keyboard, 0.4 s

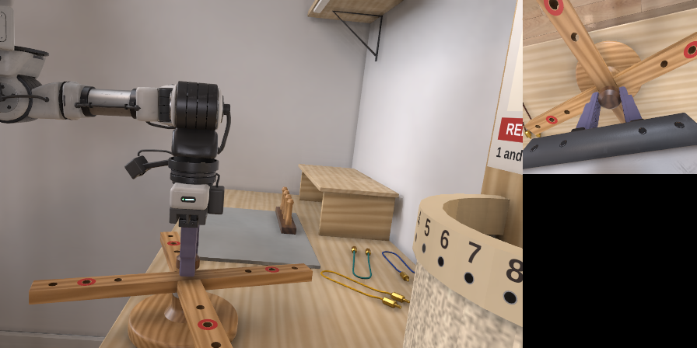R -85 227 541, 1 100 0, -8 0 100, 32. Base. Camera 331, 1 16 99, 100 -9 0

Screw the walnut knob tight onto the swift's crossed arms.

> e1 z15
